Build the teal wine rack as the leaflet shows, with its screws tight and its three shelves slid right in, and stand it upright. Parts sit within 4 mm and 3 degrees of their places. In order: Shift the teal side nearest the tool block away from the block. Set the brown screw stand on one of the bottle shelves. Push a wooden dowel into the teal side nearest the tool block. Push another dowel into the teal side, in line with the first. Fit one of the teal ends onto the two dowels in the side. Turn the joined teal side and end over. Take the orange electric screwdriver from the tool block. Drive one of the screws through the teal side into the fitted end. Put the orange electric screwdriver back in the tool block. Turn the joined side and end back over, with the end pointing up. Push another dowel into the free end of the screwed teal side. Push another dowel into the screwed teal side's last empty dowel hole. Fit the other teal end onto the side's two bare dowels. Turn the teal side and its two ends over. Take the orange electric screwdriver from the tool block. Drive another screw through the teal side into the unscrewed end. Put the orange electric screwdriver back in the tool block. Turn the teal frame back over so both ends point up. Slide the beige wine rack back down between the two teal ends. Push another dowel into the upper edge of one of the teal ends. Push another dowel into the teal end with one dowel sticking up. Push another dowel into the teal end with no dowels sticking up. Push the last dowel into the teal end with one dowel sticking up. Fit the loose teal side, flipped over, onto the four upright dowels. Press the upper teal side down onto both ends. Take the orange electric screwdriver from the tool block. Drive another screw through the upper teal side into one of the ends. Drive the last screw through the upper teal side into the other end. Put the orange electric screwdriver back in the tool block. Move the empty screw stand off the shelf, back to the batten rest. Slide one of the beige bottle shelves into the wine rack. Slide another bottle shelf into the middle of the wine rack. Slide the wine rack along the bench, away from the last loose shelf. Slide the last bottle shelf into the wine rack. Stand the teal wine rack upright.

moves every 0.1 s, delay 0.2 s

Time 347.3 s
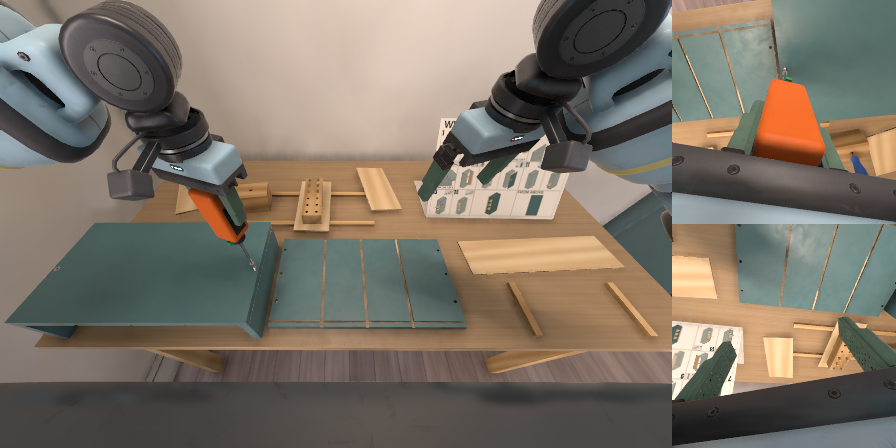C550 R551562319494598517406500466110e614549283 L457570309501600503406500534042e385528280 E500550

hold
hold
hold
hold
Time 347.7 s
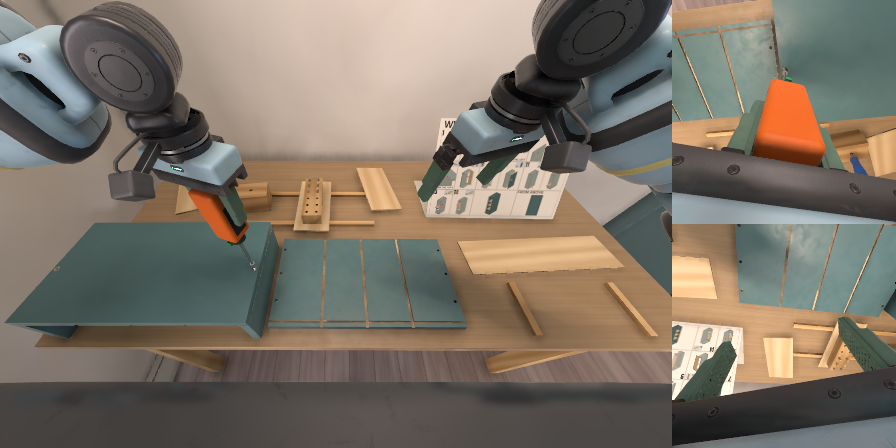C550 R551562319494598516406500466110e614549283 L457570309501600503406500534042e385528280 E500550

L500505501500501500500
hold
L500505500
L500505500
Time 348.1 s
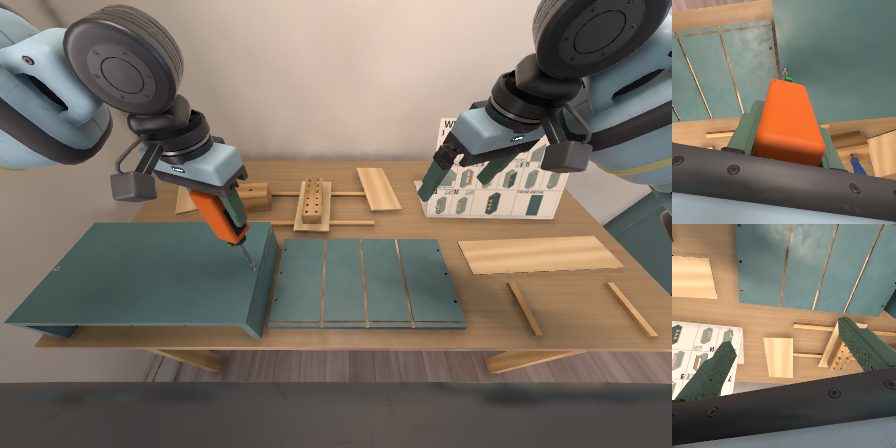C550 R551562319494598516406500466110e614549283 L457571309501600502406500534042e385529280 E500550

L500505500
L500505501
L500505501
L500506500
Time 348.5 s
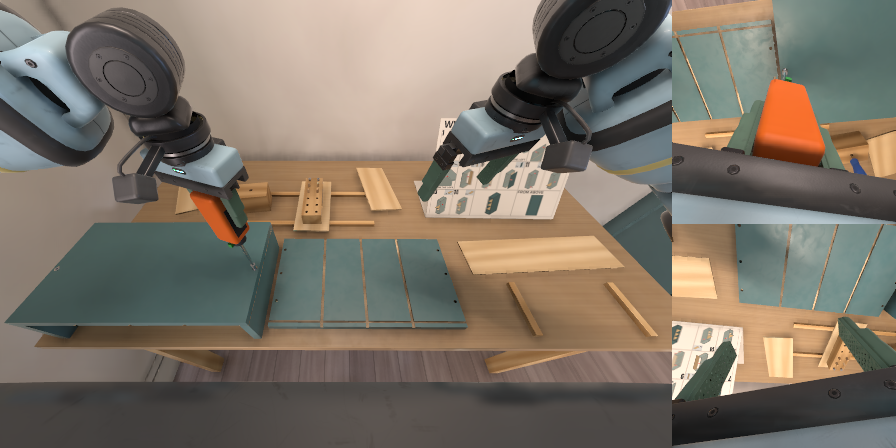C550 R551562319494598516406500466110e614549283 L457571309501600502406500533042e385529280 E500550

hold
hold
L500506501
hold
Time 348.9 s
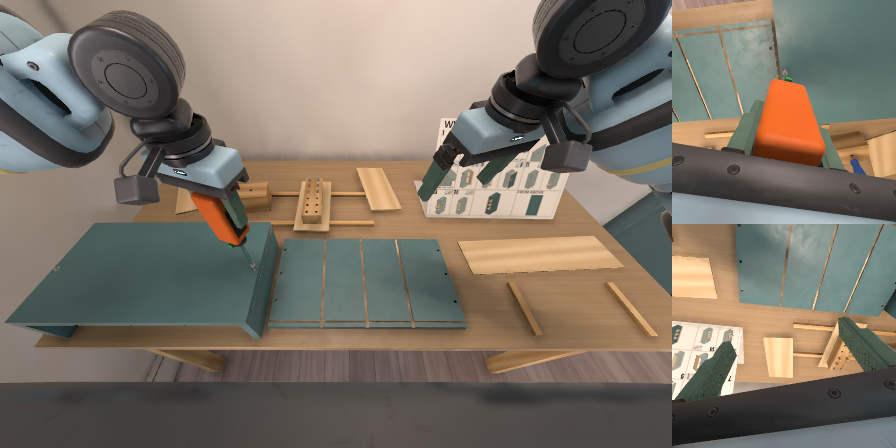C550 R551562319494598516406500466110e614549283 L457572309501600502406500533042e385529280 E500550

hold
L500506500
hold
hold
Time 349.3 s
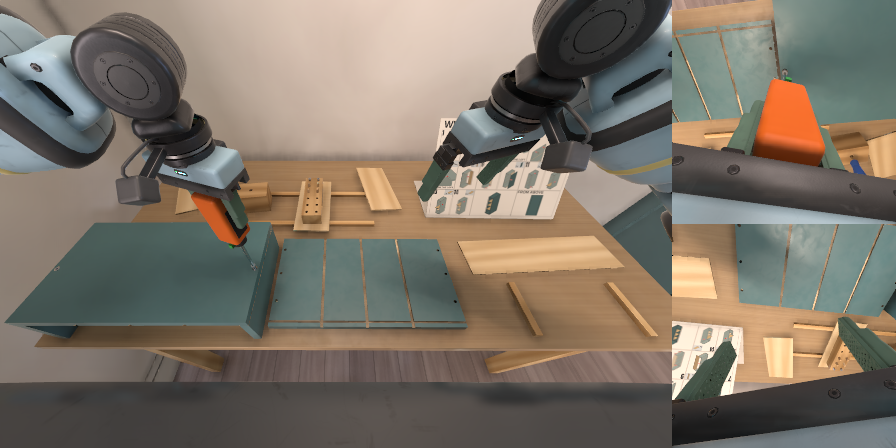C550 R551562319494598516406500466110e614549283 L457572309501600502406500533042e385529280 E500550

L500506501
hold
L500506501
hold
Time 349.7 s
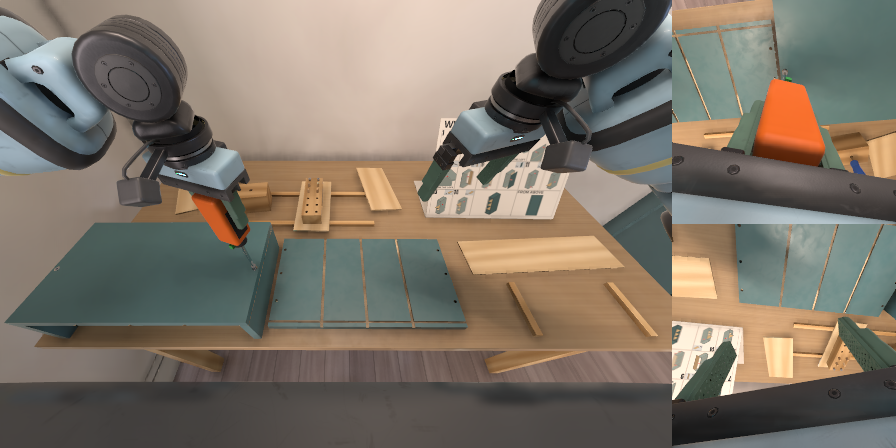C550 R551562319494598516406500466110e614549283 L457572309501600502406500533042e385529280 E500550

L500506500
hold
L500506500
L500506501
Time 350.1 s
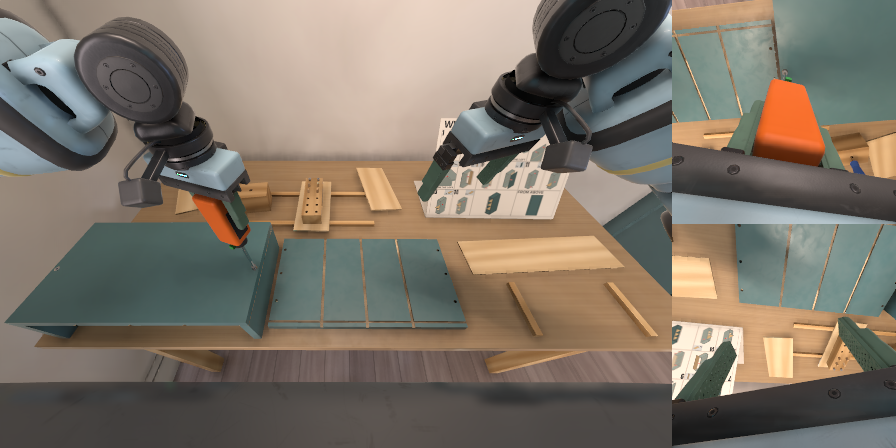C550 R551562319494598516406500466110e614549283 L457573309501600502405500533042e385529280 E500550

hold
L500506501
hold
L500506500
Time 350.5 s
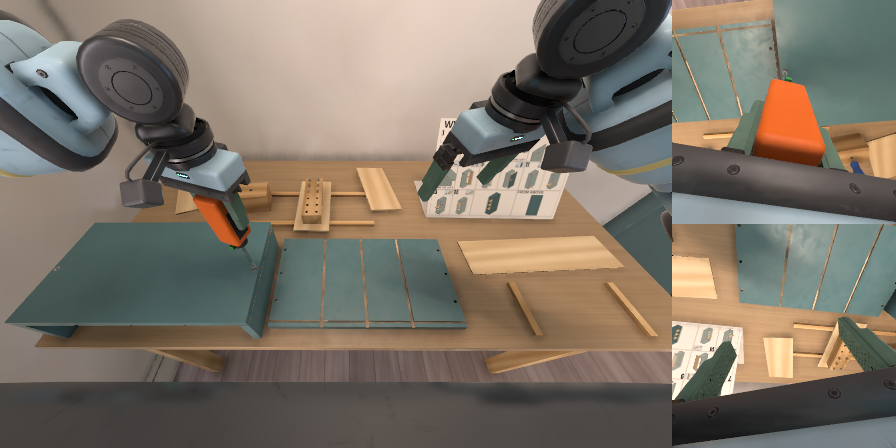C550 R551562319494598516406500466110e614549283 L457573309501600502405500532042e385530280 E500550

hold
L500506500
L500506501
hold
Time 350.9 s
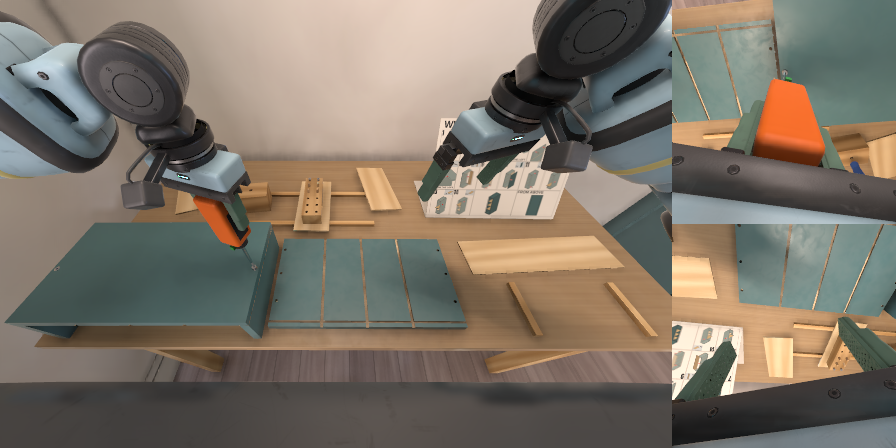C550 R551562319494598516406500466110e614549283 L457574309501600502405500532042e385530280 E500550

L500506501
hold
L500506500
hold
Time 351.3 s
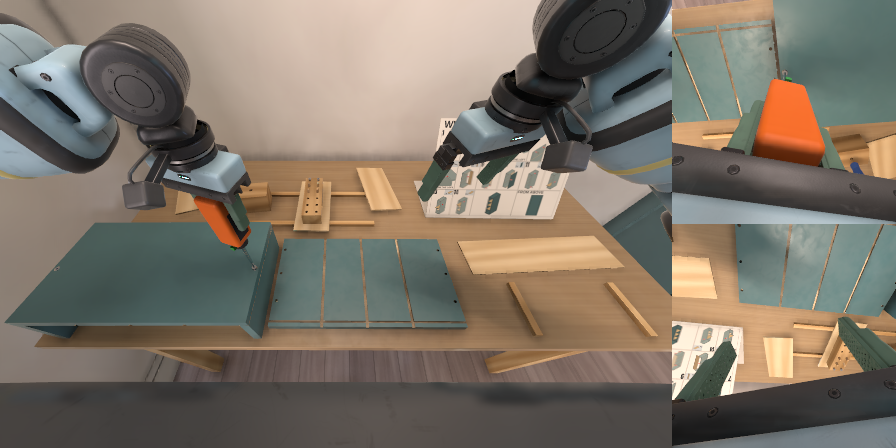C550 R551562319494598516406500466110e614549283 L457574309501600502405500532042e385530280 E500550

hold
L500506501
hold
hold
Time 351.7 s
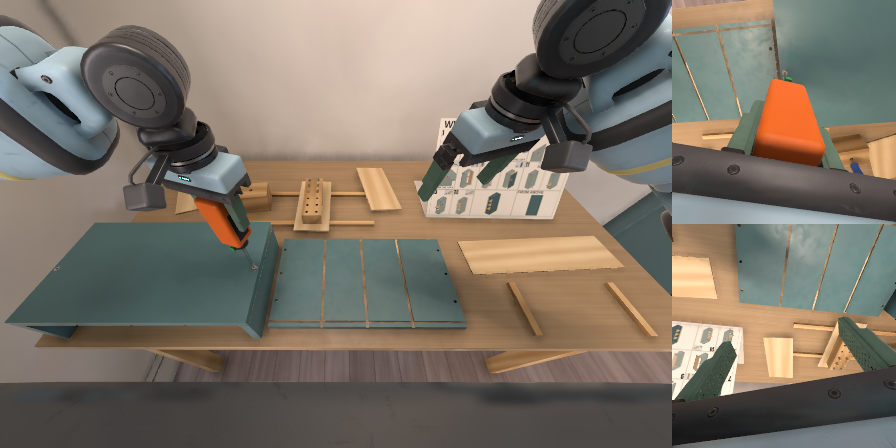C550 R551562319494598516406500466110e614549283 L457574309501600502405500532042e385530280 E500550

L500506500
hold
hold
hold
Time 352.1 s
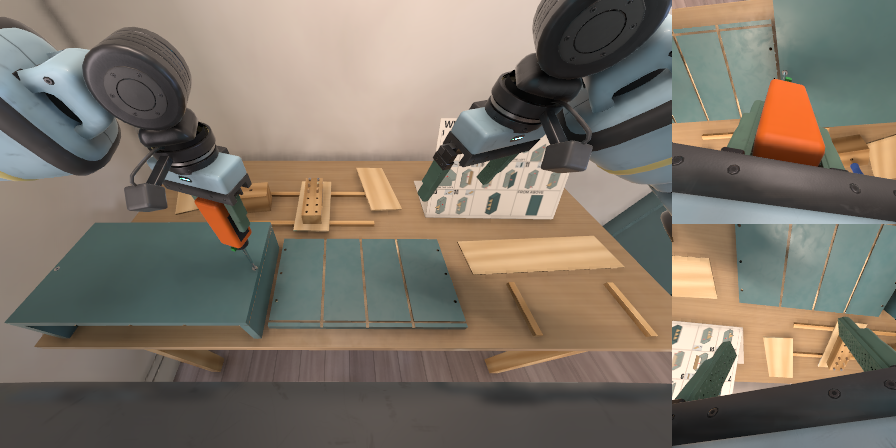C550 R551562319494598517406500466110e614549283 L457575309501600502405500532042e385530280 E500550

L500506501
hold
hold
L500506500
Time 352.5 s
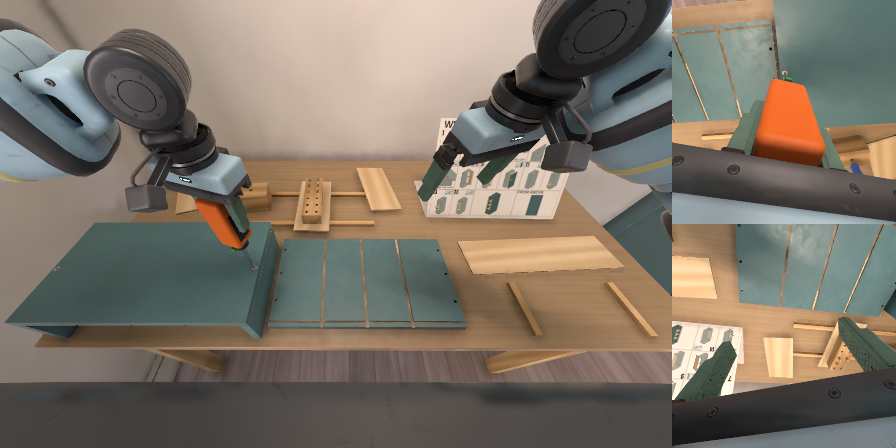C550 R551562319494598517406500466110e614549283 L457575309501600502405501532042e385531280 E500550

hold
hold
hold
hold
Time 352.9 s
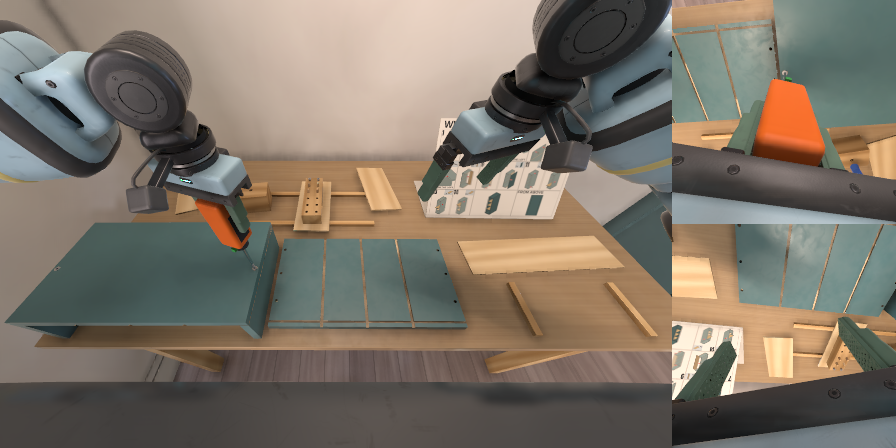C550 R551562319494598516406500466110e614549283 L457575309501600502405501532042e385531280 E500550

hold
hold
L500505500
hold
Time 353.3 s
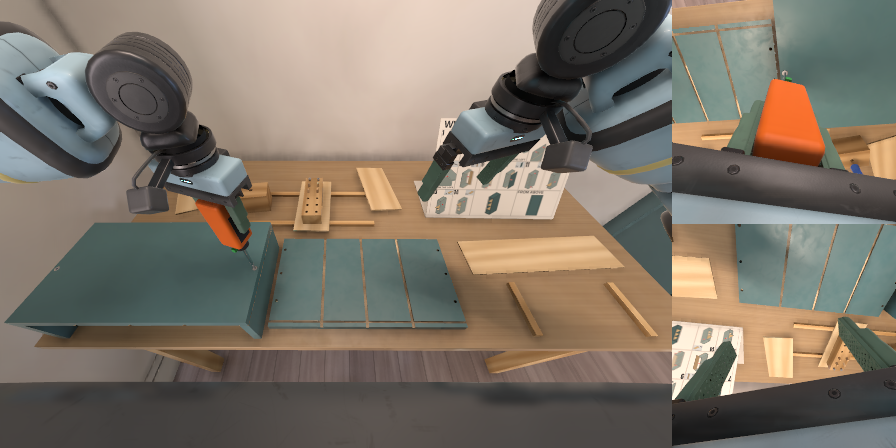C550 R551562319494598516406500466110e614549283 L457575309501600502405501531042e385531280 E500550

L500506501
hold
hold
L500506500
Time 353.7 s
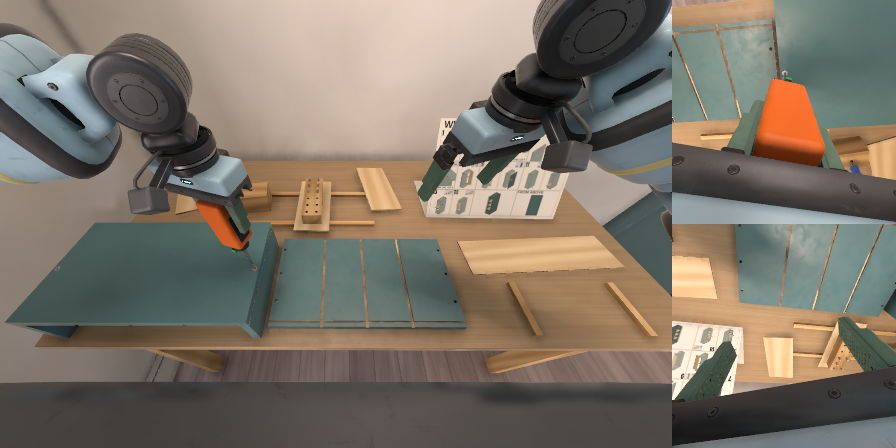C550 R551562319494598517406500466110e614549283 L457576309501600502405501531042e385531280 E500550

hold
hold
L500506500
hold
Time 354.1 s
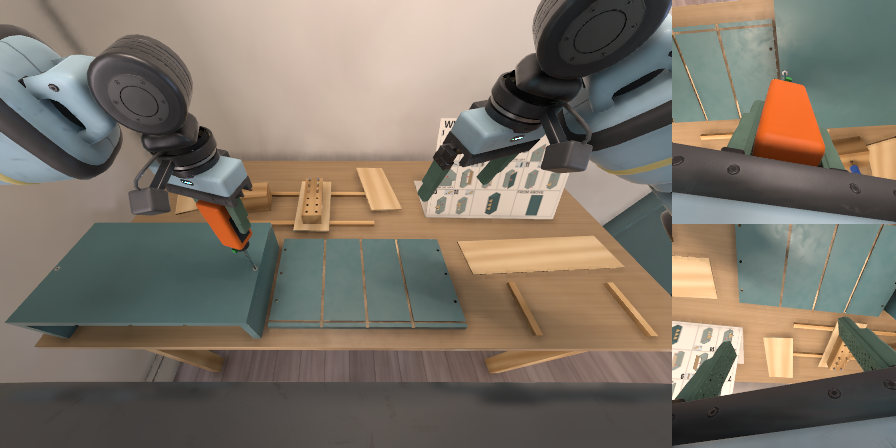C550 R551562319494598516406500466110e614549283 L457576309502600502405501531042e385531280 E500550

L500506501
L500506501
hold
L500506500
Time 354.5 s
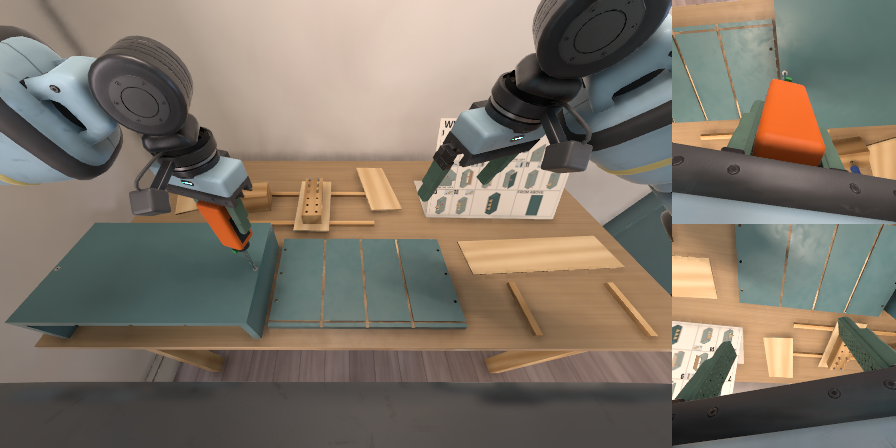C550 R551562319494598517406500466110e614549283 L457576309502600502405501530042e385531280 E500550

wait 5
L500507500
hold
hold
L500506501
hold
hold
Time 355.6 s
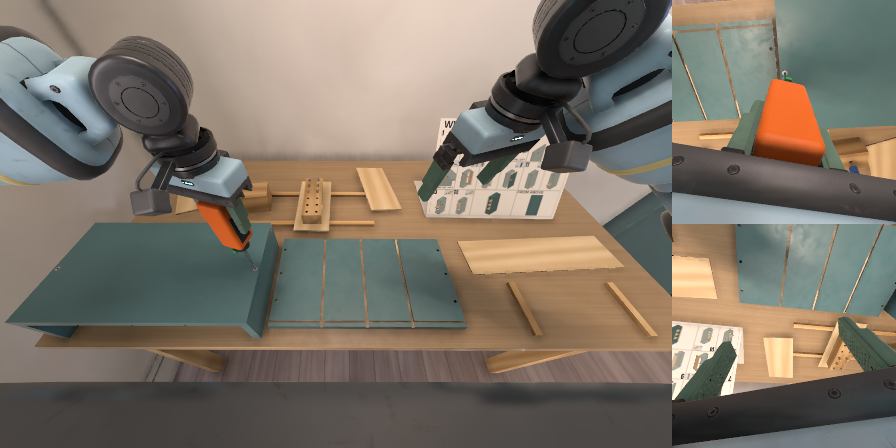C550 R551562319494598517406500466110e614549283 L457576309502600502405501530042e385531280 E500550

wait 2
L500499500
L500491500501504500500
L500474499500503500500
L501459499501501500500
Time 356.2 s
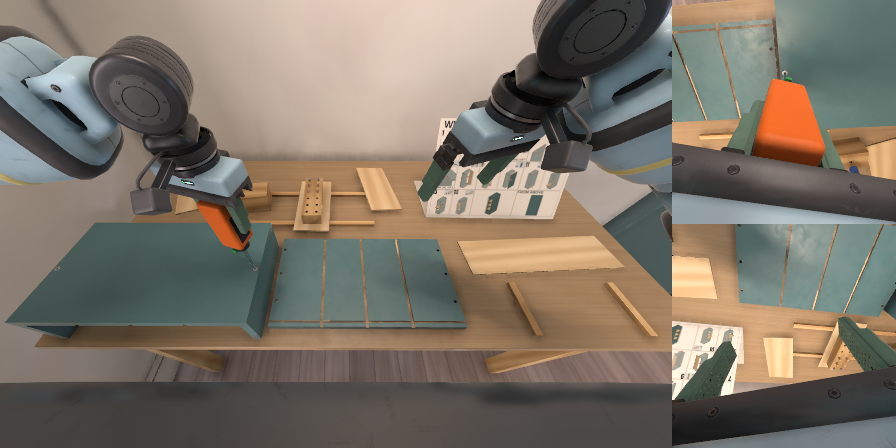C550 R551562319494598516406500466110e614549283 L457576309501600501405501530042e385531280 E500550

L503462498
L501476498501499499500
L499489500
hold
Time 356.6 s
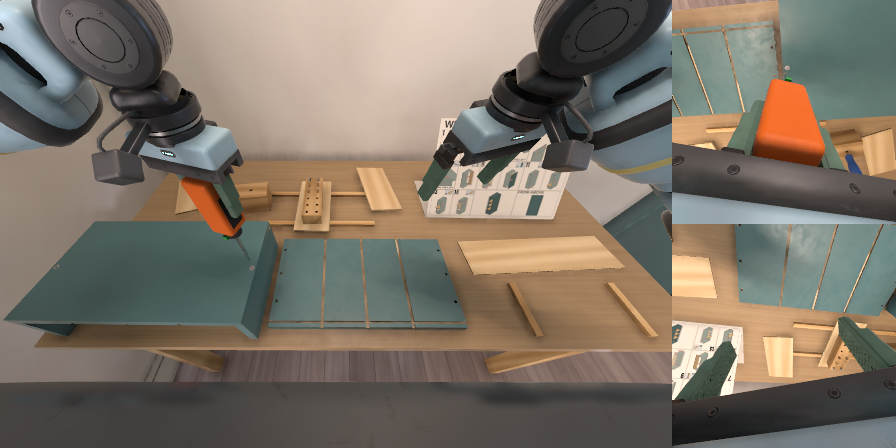C550 R551562319494598517406500466110e613549283 L457563308501600502405501531042e386525280 E500550

hold
hold
B501500500
B508504500
B520512500
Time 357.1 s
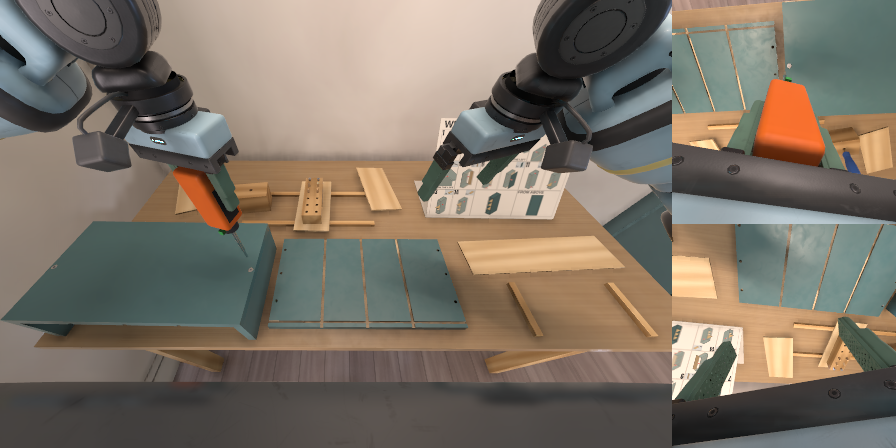C550 R551562319494598516406500466110e614549283 L457561308501600502405501530042e386525280 E500550

B533520501
B543526501
B548528501
B546526501
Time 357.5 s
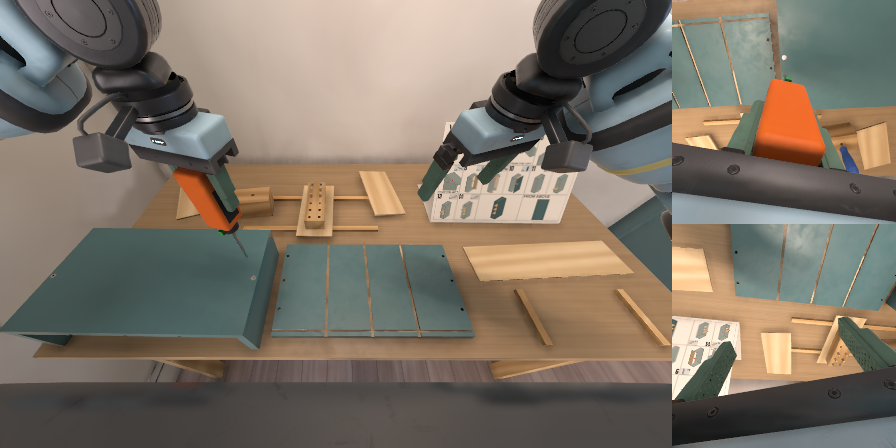C550 R551562319494598517406500466110e612549286 L457561308501600502405500530042e384525283 E500550

B538522501
L502498498500500500500 B527516500
B513507500
hold
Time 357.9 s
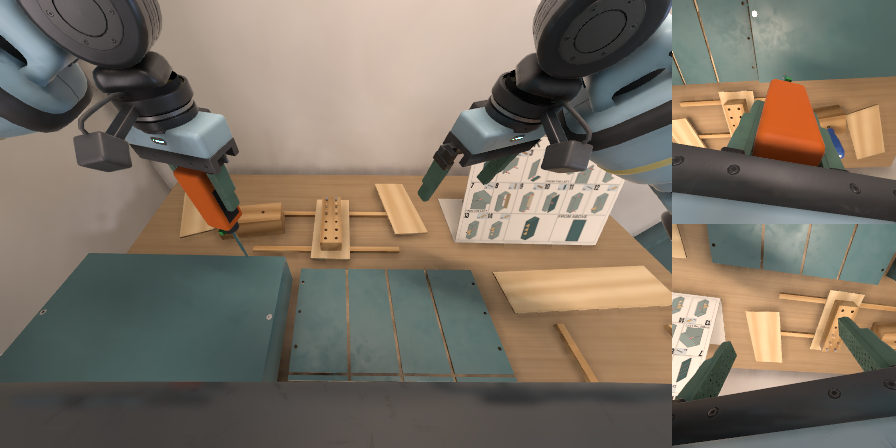C550 R551562319494599516406500466110e613549283 L457562308501600501405501530042e386525280 E500550

hold
hold
hold
hold
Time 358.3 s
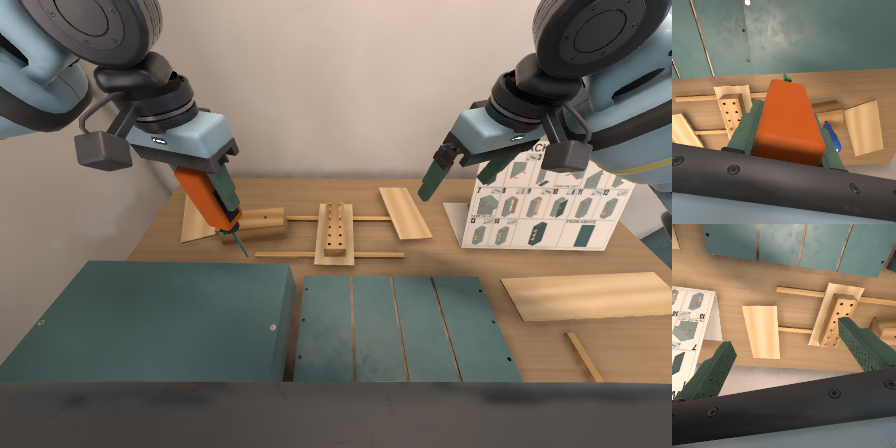C550 R551562319494598517406500466110e613549284 L457561308501600502405501530042e386525280 E500550

hold
hold
hold
hold
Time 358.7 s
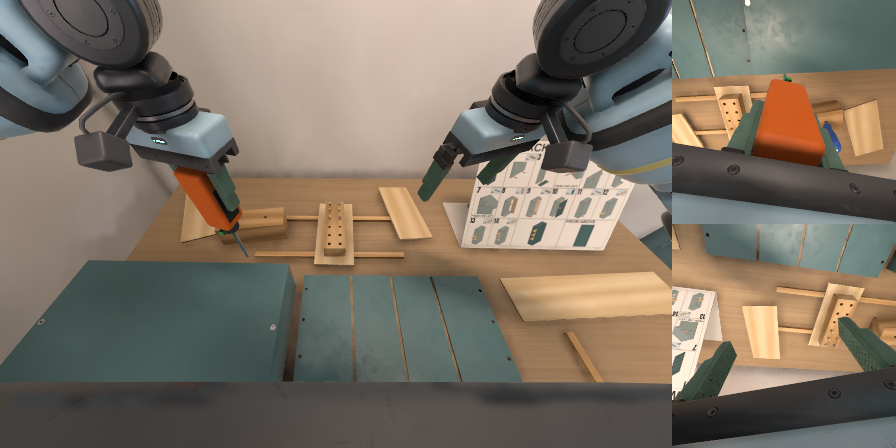C550 R551562319494598516406500466110e614549283 L457561308501600502405501530042e386525280 E500550

L499501507500499500500
L498503516500497500500
L496508530500494500500
L494511542500492501500
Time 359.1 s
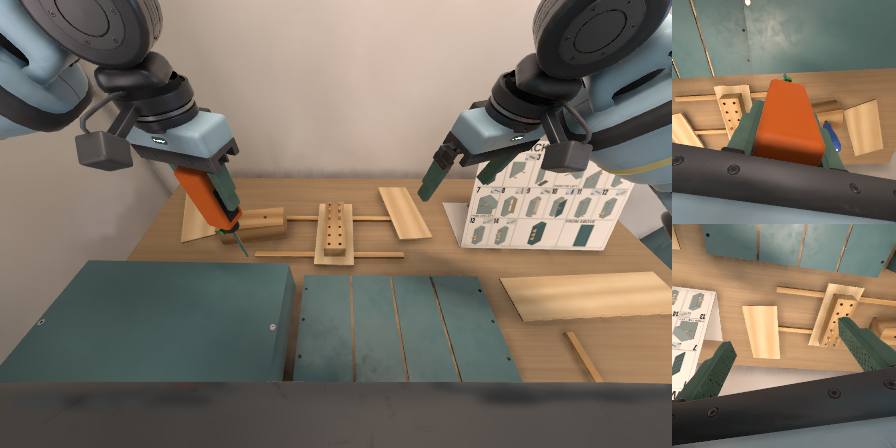C550 R551562319494598516406500466110e614549283 L457562310501600502404501529042e387526280 E500550

L493513549500491501500
L493513552501490500500e516504512
L493513553501490500500e519504513
L492513552501490501500e524503515
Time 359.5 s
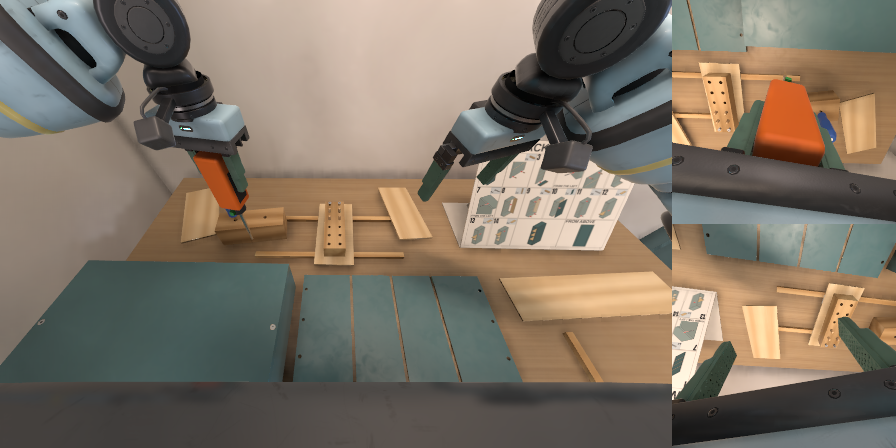C550 R551562319494598516406500466110e614549283 L454567328500600501402500517042e393528285 E500550

L493514551501490501500
L494513548502491500500
L495513536501493500500
L496508524501495501500
